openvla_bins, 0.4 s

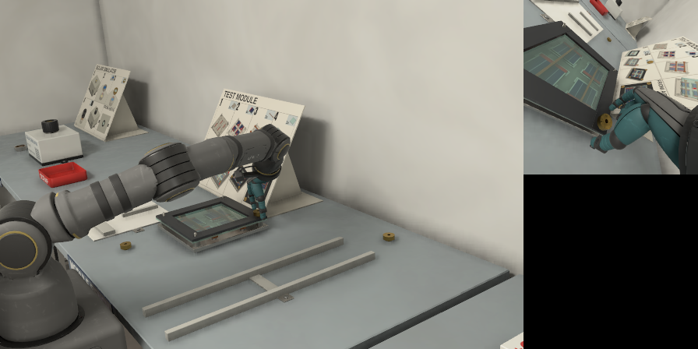R -8 85 1438, 8 95 30, -30 -27 92, 37, tips 12 5 104, 13 73 105, 5 36 62. Base. Camera 565, -8 -95 -30

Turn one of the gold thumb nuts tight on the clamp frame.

143 131 112 128 128 128 118 128 128 128 128 128 128 128 128 128 128 128 128
